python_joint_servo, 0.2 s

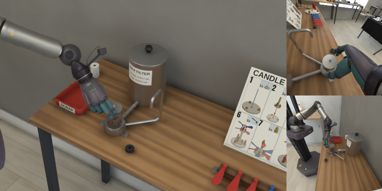R joints -70 67 -78 110 36 38 93, 537 -4 111, 44 -5 -90, -11 -99 0, 75, tips 15 2 125, 24 92 126, 6 92 125, -10 40 66, -21 39 60. Torso joints 671. Base. Camera 97 -1059 1133, 37 67 -64, 89 -45 3
arm.servo_j([-1.228, 1.178, -1.360, 1.916, 0.620, 0.664, 1.631])
arm.gripper.move(0.075)
arm.move_thumb(0.015, 0.002, 0.125)
arm.move_index(0.024, 0.092, 0.126)
arm.move_middle(0.006, 0.092, 0.125)
arm.move_ring(-0.010, 0.040, 0.066)
arm.move_little(-0.021, 0.039, 0.060)
torso.move(0.671)
base.move(0.000, 0.000, 0.000)

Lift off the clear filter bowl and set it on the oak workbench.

arm.servo_j([-1.190, 1.217, -1.313, 1.886, 0.645, 0.640, 1.648])
arm.move_middle(0.006, 0.091, 0.125)
arm.move_ring(-0.010, 0.041, 0.066)
